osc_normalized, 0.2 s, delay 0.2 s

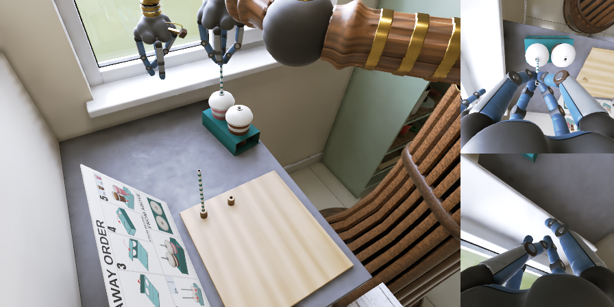R 820 -410 1062, 0 0 -100, 97 24 0, 0, tips 0 27 160, 32 5 189, -1 35 190, -32 3 189. L 613 -329 1137, 0 1 -100, -98 19 0, 2, tips 0 11 179, 11 0 179, -1 -11 179, -12 0 179. Base. Camera 630 488 1585, -4 -67 -74, -100 5 1

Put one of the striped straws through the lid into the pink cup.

[0.000, 0.000, 0.000, 0.000, 0.000, 0.000, 1.00, 0.000, 0.000, 0.000, 0.000, 0.000, 0.000, 0.000, 0.000, 0.000, 0.000, 0.000, 0.000, -0.002, 0.001, -0.156, 0.000, 0.000, 0.000, 1.00, 0.000, 0.000, 0.000, 0.000, 0.000, 0.000, 0.000, 0.000, 0.000, 0.000, 0.000, 0.000, 0.000, 0.000, 0.000]
